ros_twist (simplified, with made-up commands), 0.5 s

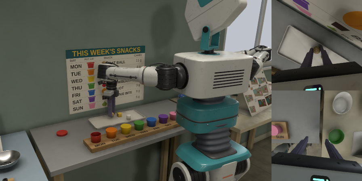R 361 -280 127, 0 0 -100, 0 -100 0, 75. L 573 295 31, 0 0 -100, 71 -71 0, 32. Base. Camera -777 772 633, 86 -41 -30, -43 -90 2

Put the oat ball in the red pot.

right_twist: {linear: {x: 0.000, y: 0.000, z: 0.000}, angular: {x: 0.00, y: 0.00, z: 0.00}}
right_gripper: {position: 0.075}
left_twist: {linear: {x: -0.102, y: 0.067, z: 0.110}, angular: {x: -0.01, y: -0.01, z: 0.00}}
left_gripper: {position: 0.027}
cmd_vel: {linear: {x: 0.000, y: 0.000}, angular: {z: 0.000}}
